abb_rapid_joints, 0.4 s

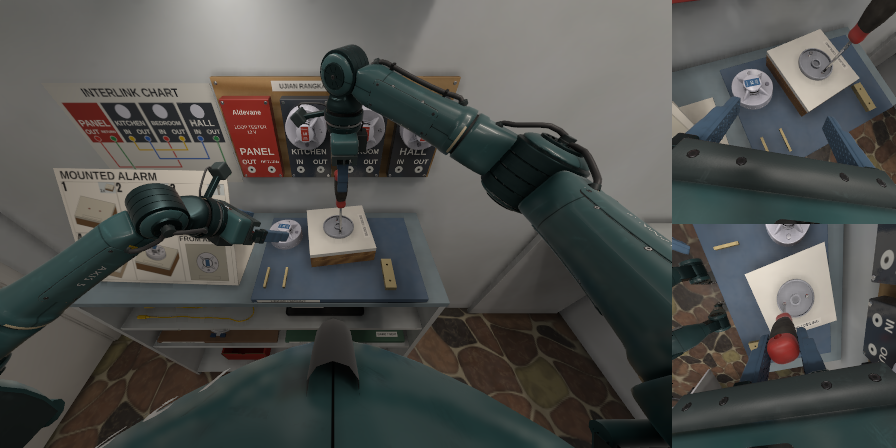R joints 88 8 -71 68 79 -105 147, 535 -18 1063, 3 0 -100, 100 2 3, 33. L joints 34 53 -36 129 -127 69 21, 463 155 994, 56 -42 -71, -59 -81 2, 105. Torso joints 420. Base. Head -1 45. Camera 110 -1 1350, 71 -1 -71, -1 -100 0
T_ROB_R: MoveAbsJ [87.9,8.2,-71.4,68.0,79.4,-104.9,146.5], vmax, fine, tool0;
T_ROB_R: g_MoveTo 32.5;
T_ROB_L: MoveAbsJ [34.0,52.7,-36.2,128.5,-126.9,68.6,20.7], vmax, fine, tool0;
T_ROB_L: g_MoveTo 104.9;
Set_torso [419.7];
Set_base [0.0,0.0,0.0];
Set_head [-0.5,45.0];

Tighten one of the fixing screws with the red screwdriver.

T_ROB_R: MoveAbsJ [88.4,8.2,-71.0,67.8,79.8,-105.4,128.4], vmax, fine, tool0;
T_ROB_R: g_MoveTo 0.0;
Set_base [-0.1,-0.1,0.0];
